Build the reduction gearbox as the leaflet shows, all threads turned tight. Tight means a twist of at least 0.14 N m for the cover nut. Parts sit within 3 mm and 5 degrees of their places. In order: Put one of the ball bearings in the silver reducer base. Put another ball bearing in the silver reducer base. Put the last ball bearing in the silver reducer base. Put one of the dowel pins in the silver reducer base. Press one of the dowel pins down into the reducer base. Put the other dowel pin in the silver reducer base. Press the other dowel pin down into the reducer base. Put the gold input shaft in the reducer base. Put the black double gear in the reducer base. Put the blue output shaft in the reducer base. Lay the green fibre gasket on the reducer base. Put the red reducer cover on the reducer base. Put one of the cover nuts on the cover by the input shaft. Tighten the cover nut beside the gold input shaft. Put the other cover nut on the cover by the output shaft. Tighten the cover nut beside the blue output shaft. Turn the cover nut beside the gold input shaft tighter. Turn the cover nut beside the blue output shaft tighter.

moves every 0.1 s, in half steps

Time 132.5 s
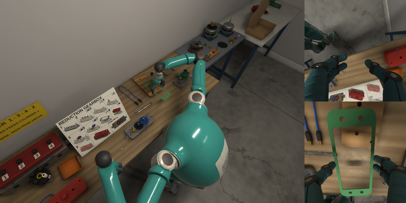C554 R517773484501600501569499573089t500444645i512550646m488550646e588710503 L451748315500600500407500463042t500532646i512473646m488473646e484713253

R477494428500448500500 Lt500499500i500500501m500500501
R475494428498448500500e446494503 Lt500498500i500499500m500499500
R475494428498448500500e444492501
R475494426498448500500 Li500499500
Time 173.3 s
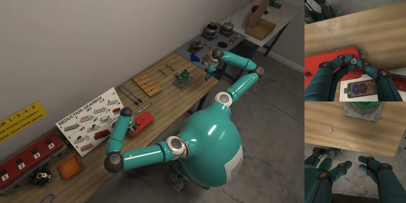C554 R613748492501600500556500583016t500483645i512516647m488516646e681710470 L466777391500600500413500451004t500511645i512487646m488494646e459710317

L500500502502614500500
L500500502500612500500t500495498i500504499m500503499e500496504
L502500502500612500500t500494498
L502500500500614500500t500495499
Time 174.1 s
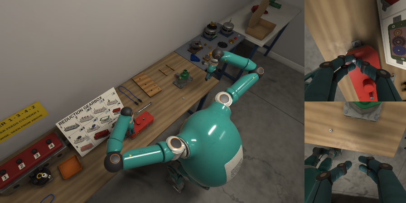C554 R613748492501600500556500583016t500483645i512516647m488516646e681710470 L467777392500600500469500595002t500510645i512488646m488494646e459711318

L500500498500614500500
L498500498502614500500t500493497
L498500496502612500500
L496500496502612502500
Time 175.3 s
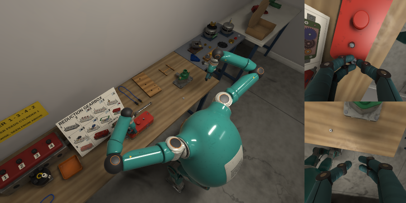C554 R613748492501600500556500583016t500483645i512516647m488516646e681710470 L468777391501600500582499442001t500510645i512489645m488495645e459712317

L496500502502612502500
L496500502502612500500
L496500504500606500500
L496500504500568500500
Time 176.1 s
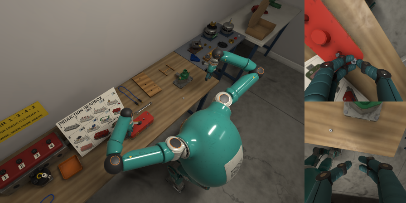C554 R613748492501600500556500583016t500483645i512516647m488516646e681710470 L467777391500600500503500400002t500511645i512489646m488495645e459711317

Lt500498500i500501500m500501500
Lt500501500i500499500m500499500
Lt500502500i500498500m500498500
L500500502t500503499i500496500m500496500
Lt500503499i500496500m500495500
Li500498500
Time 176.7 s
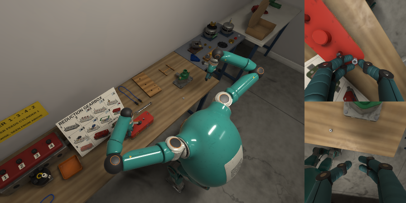C554 R613748492501600500556500583016t500483645i512516647m488516646e681710470 L467777391500600500503500400010t500515645i512486646m488491645e459711317

Lt500501500i500501500m500497500
L500500500500492500500i500501500m500499500
L500496500500454500500i500500501m500496501
L500494498498412500500t500501501i500499501m500495501
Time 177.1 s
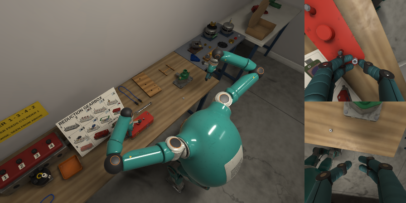C554 R613748492501600500556500583016t500483645i512516647m488516646e681710470 L467776391500600501526500403012t500516645i512486646m488488645e459711317

L502496498498392500500i500498500
L502500502500388500500i500499500m500497501e502492502
L502500502500386500500i500499500
L500498502500388500500
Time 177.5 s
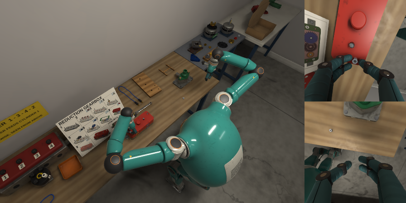C554 R613748492501600500556500583016t500483645i512516647m488516646e681710470 L467776391500600501589500454015t500517646i512485646m488485647e459710317

L500500502498388500500
L500500502498388500500
L500502502500386500500
L500500502500386500500
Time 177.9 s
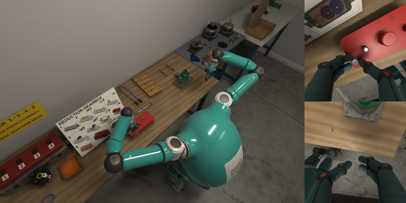C554 R613748492501600500556500583016t500483645i512516647m488516646e681710470 L467776391500600501594499534015t500517646i512485646m488485647e459711317

L500500502498386500500e500494502
L498500502498388500500
L498500502500386500500
L498500500500388500500
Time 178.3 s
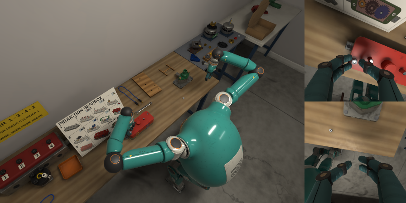C554 R613748492501600500556500583016t500483645i512516647m488516646e681710470 L467776392501600501547499588015t500517646i512485646m488485647e459710318

L498500500498388500500
L498500500498388500500e500496504
L498500500498388500500
L498500498500388502500
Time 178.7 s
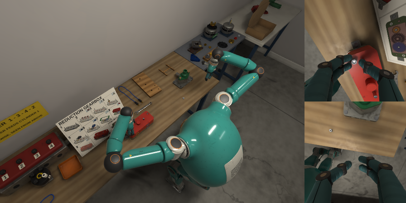C554 R613748492501600500556500583016t500483645i512516647m488516646e681710470 L466776392500600500458500591015t500517646i512485646m488485647e459710318

L498500498500386500500
L498500498500386500500
L498500498498386500500e502492500
L500500498498386500500
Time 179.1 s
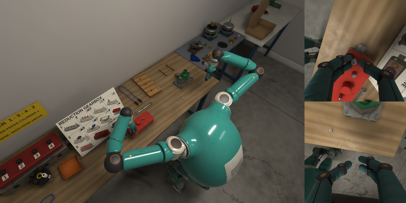C554 R613748492501600500556500583016t500483645i512516647m488516646e681710470 L466776391500600500404500529015t500517646i512485646m488485647e459710317

L500500500500386500500
L500500498500388500500
L500500498500388500500
L502500498498386500500t500496500i500504500m500504500
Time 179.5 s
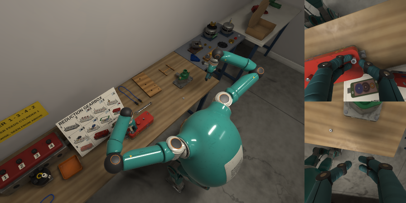C554 R613748492501600500556500583016t500483645i512516647m488516646e681710470 L466776391500600500414500450015t500517646i512485646m488485647e459710317

L502504498498386500500t500495500m500505500
L502506498500394500500t500495500i500505500m500505500e502496500
L500504500500434500500t500495500i500505500m500505500
L500500500500476500500t500495500i500499500m500505500
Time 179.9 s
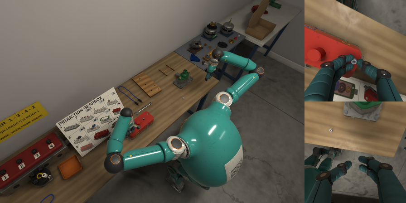C554 R613748492501600500556500583016t500483645i512516647m488516646e681710470 L467777391500600500458500409006t500512646i512489647m488490647e459709317

L498500500500496500500t500500499i500499500m500506500
Lt500496498i500503499m500502499
Lt500493497i500507498m500504498
hold
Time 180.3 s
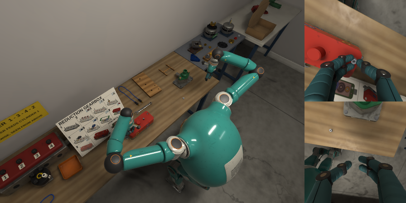C554 R613748492501600500556500583016t500483645i512516647m488516646e681710470 L467777391500600500458500409004t500511645i512489647m488491647e459709317

L500500500500524500500i500507498m500504498
L498500502500568500500
L498500502500600500500
L498500502502612500500i500505498
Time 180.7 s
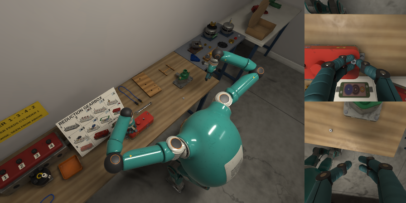C554 R613748492501600500556500583016t500483645i512516647m488516646e681710470 L466777391500600500418500442002t500510645i512490647m488492647e459710317

L500500502502614500500t500494497i500506498e502494500
L500500502500614500500t500493497m500504498
L500500502500614500500t500492496i500507497m500505497
L500500502500614500500t500493497i500506497m500505498
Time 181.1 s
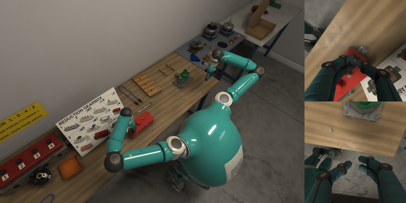C554 R613748492501600500556500583016t500483645i512516647m488516646e681710470 L466777392500600500402500522001t500509645i512491646m488492646e459709318

L502500500500614500500t500494498i500505498m500504499
L502500500500612500500t500495498
L502500500500614500500m500504498
L500500498500612500500t500493497i500505498e500500500
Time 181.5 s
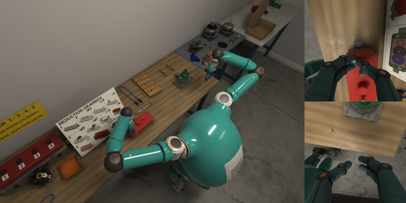C554 R613748492501600500556500583016t500483645i512516647m488516646e681710470 L467777392500600500450500587001t500510645i512491646m488492646e459710318

L500500498502614500500t500492497i500506498m500505498
L500500498502612500500t500492496m500505498
L500500498500612500500i500505498
L500500498500612500500e502494500
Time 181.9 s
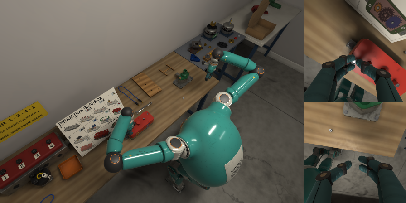C554 R613748492501600500556500583016t500483645i512516647m488516646e681710470 L467777392500600500530500595001t500510645i512492646m488493646e459711318

L498500496500614500500
L498498496502614500500
L498498496502614500500
L498500498502612500500
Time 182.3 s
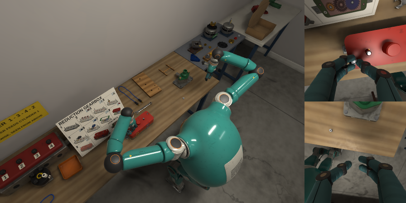C554 R613748492501600500556500583016t500483645i512516647m488516646e681710470 L468777391501600500591499542001t500511645i512492646m488493646e459711318

L498500498500612502500
L496498498500614502500
L496498498502614500500e502498496
L496500498502612500500
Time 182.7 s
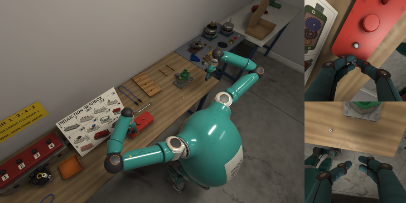C554 R613748492501600500556500583016t500483645i512516647m488516646e681710470 L468777391501600500592500461001t500511645i512492646m488493646e459711317

L496500498502614500500
L496498498500614500500
L496498500500612500500e500498500
L496500500502612500500
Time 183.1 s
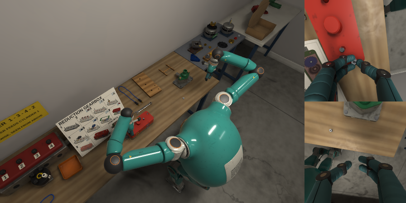C554 R613748492501600500556500583016t500483645i512516647m488516646e681710470 L467777391501600500533500406001t500510645i512492646m488493646e459711317

L496498500502588500500
L496498500500544502500
L498498502500512502500
hold
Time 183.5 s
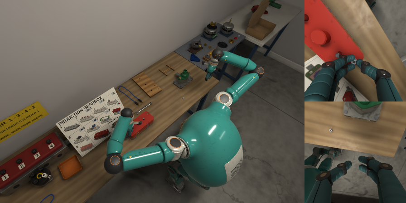C554 R613748492501600500556500583016t500483645i512516647m488516646e681710470 L467777390500600500504500400001t500510645i512491646m488493646e459712317

hold
Lt500496498i500503499m500502499
Lt500501500i500501500m500501500
Lt500502500i500498500m500498500
Lt500502500i500497500m500497500
L498500500t500503500i500496500m500496500
Lt500504500i500495500m500493500
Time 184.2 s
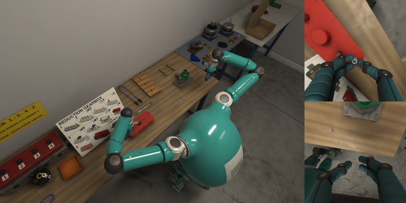C554 R613748492501600500556500583016t500483645i512516647m488516646e681710470 L467777391500600500504500400007t500514645i512489646m488490646e459712317

Lt500504500i500494500
Lt500502500i500495500
Li500498500
hold
L502498500500474500500i500501500
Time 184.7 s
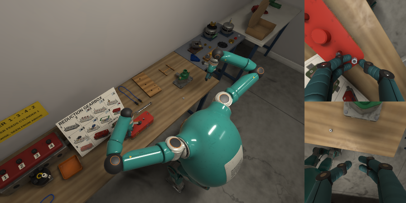C554 R613748492501600500556500583016t500483645i512516647m488516646e681710470 L467777391500600500504500400016t500517645i512483646m488485646e459712317

L502496500500426500500
L502496500500392500500e502494500
L502498500500380498500
L502498502500378500500
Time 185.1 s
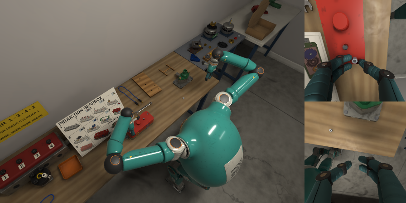C554 R613748492501600500556500583016t500483645i512516647m488516646e681710470 L467776391500600501566500425016t500517645i512484646m488485646e459711317

L502500502498378500500
L502500502498378500500
L500500502500378500500e502492502
L500500502500378500500
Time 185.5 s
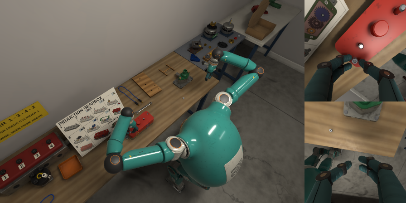C554 R613748492501600500556500583016t500483645i512516647m488516646e681710470 L467776391500600500600500505016t500517645i512484646m488485646e459711317

L500498502500380500500
L498500502500380500500
L498500502498378500500
L498500502498378500500
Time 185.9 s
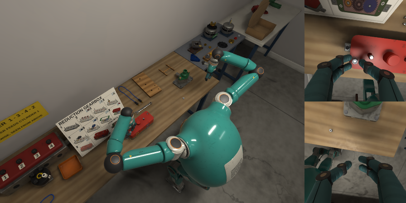C554 R613748492501600500556500583016t500483645i512516647m488516646e681710470 L467776391500600500559500581016t500517645i512484646m488485646e459711318

L498500502500378500500e502492502
L498500500500378500500
L498500500500380500500
L498502498498380500500
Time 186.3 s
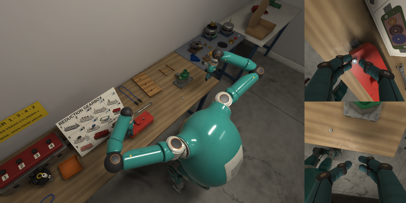C554 R613748492501600500556500583016t500483645i512516647m488516646e681710470 L467776392500600501484499599016t500517645i512484646m488485646e459710318

L496500498498378500500
L498500498498378500500
L498500498500378500500
L500500498500378500500e502496498
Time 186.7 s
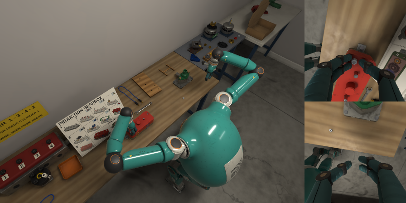C554 R613748492501600500556500583016t500483645i512516647m488516646e681710470 L466776391500600500408500540016t500517645i512484646m488485646e459710317

L500500498498378500500
L500500498498378500500
L500500498500378500500
L502500498500378500500t500495500i500504500m500504500e504494498
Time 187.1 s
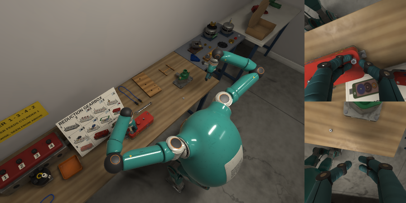C554 R613748492501600500556500583016t500483645i512516647m488516646e681710470 L466776391500600500411500454016t500517645i512484646m488485646e459710317

L502504498500378500500
L502504500500404500500t500495500i500504500m500504500
L500502500498454500500t500495500i500504500m500504500
L500502500498488500500t500499500i500502500m500504500
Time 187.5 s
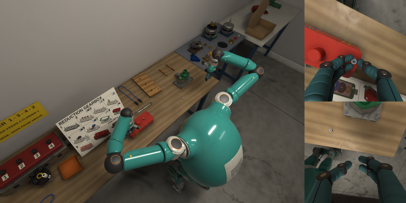C554 R613748492501600500556500583016t500483645i512516647m488516646e681710470 L467777391500600501457501410008t500512646i512488646m488488646e460709317

Li500501500m500499500
Lt500496498i500503499m500501499
L500500500500526500500t500492497i500505498m500504498
L498500500502570500500t500490496i500507497m500506498
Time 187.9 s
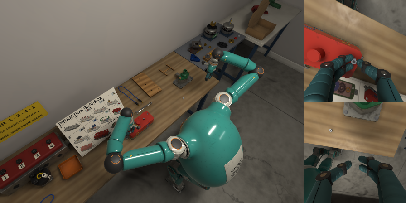C554 R613748492501600500556500583016t500483645i512516647m488516646e681710470 L467777391500600500452500412006t500511645i512488647m488489646e459709317

L498500502502600500500
L500500502500610500500i500507497
L500500502500612500500i500506498e500496504
L500500502500614500500
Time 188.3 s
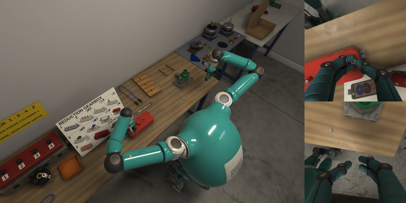C554 R612748492501600500556500583016t500483645i512516647m488516646e681710470 L466777391500600500404500471001t500509645i512490646m488491646e459710317

L502500502500614500500
L502500502500614500500
L502500500500612500500
L502500500500612500500
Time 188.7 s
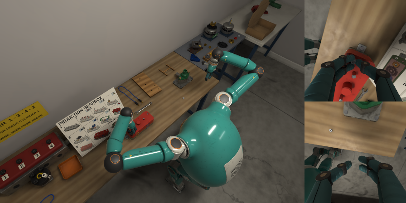C554 R613748492501600500556500583016t500483645i512516647m488516646e681710470 L466777392500600500414500551001t500509645i512491646m488491646e459710318

L502500498500614500500e500498500
L502500498500614500500
L502500498500612500500
L502500496500614500500
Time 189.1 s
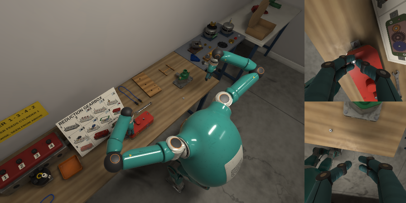C554 R613748492501600500556500583016t500483645i512516647m488516646e681710470 L467777392500600501479499598001t500509645i512491646m488491646e459710318

L500500496500614500500e502498498
L500500496500614500500
L500500496500612500500i500502499
L498500496500612500500
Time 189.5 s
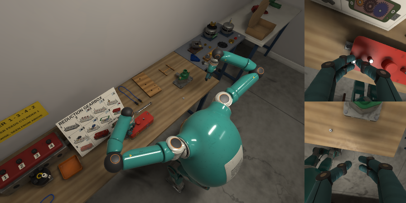C554 R613748492501600500556500583016t500483645i512516647m488516646e681710470 L468777392500600501558499581001t500510645i512492645m488492646e459711318

L498500496500612500500
L498500496500614500500e502494496
L496500496500614500500
L496500496502612500500
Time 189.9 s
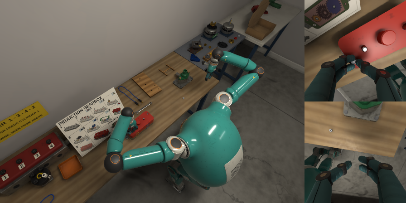C554 R613748492501600500556500583016t500483645i512516647m488516646e681710470 L468777391501600500599499511001t500510645i512492645m488492646e459710318

L496500496502612500500
L496500496502612502500
L494500498500614502500
L494500498500612500500
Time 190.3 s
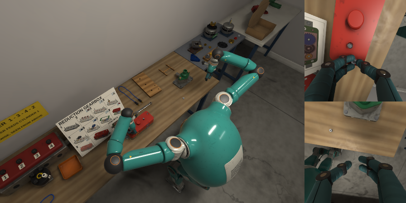C554 R613748492501600500556500583016t500483645i512516647m488516646e681710470 L468777391500600500575500434001t500510645i512491645m488492646e459711317

L494500500500612500500e500498498
L494500500502612500500
L496500500502588500500
L496500500500544500500
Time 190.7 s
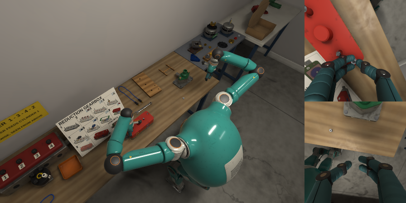C554 R613748492501600500556500583016t500483645i512516647m488516646e681710470 L467777390501600500515500401001t500510645i512491646m488492646e459711316

L498500502500512502500
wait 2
Lt500496498i500502499m500502499
Lt500501500i500501500m500501500
Lt500502500i500498500m500498500
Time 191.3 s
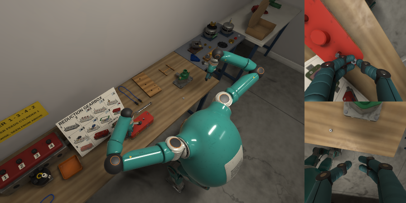C554 R613748492501600500556500583016t500483645i512516647m488516646e681710470 L467777390500600500503500400003t500511645i512491646m488492646e459712317

Lt500502500i500497500m500497500
Lt500503500i500495500m500495500
Lt500503500i500495500
Li500496500m500497500
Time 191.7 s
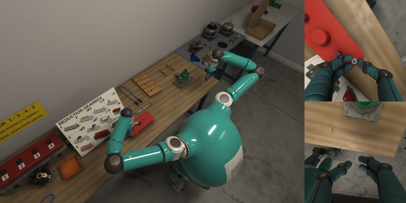C554 R613748492501600500556500583016t500483645i512516647m488516646e681710470 L467777391500600500504500400011t500514645i512486646m488487646e459712317

Lt500502500i500498500
L500498498500474500500t500502500i500499501m500498501
L502494498500430500500m500498501
L502494500500400500500
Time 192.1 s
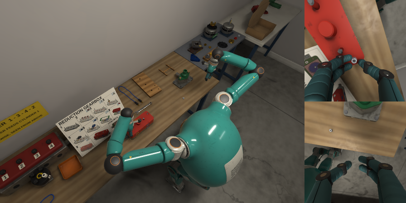C554 R613748492501600500556500583016t500483645i512516647m488516646e681710470 L467777390500600500527500404014t500516645i512484646m488485646e459711316

L502498500500390500500t500501500e502492502
L502500502500388500500m500499500
L502500502500388500500
L502502502498388498500t500495500i500505500m500505500
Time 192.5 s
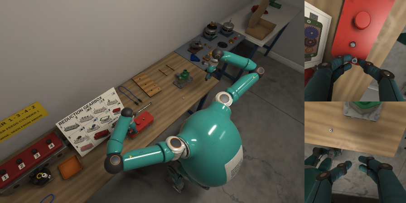C554 R613748492501600500556500583016t500483645i512516647m488516646e681710470 L467776391500600500593500463015t500517645i512485646m488485647e459711317

L500504502500386500500m500505500
L500506502500412500500t500495500i500505500m500505500
L500504500500456500500i500505500m500505500
Lt500501500i500502500m500505500
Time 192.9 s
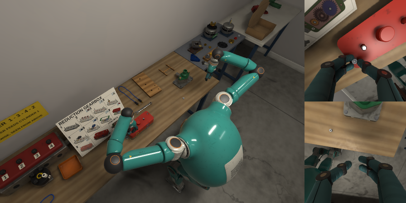C554 R613748492501600500556500583016t500483645i512516647m488516646e681710470 L468777391500600500599500513006t500513646i512489647m488491647e459711317

Li500499500m500505500
Lt500497499i500502499m500501499
L500500500500524500500t500493498i500504499m500501499
L500500500500564500500i500505499m500502499e502494500
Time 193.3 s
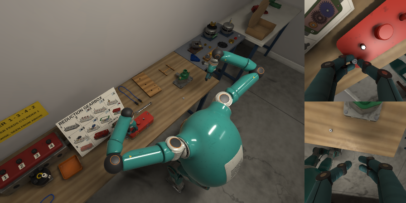C554 R613748492501600500556500583016t500483645i512516647m488516646e681710470 L467777391500600500600500500005t500513646i512490647m488492646e459711317

L500500498500594500500i500506498m500504498
L498500498500606500500t500494497
L498500498500608500500t500493497i500507497m500504498
L498500498502608500500t500493497i500508497m500502499
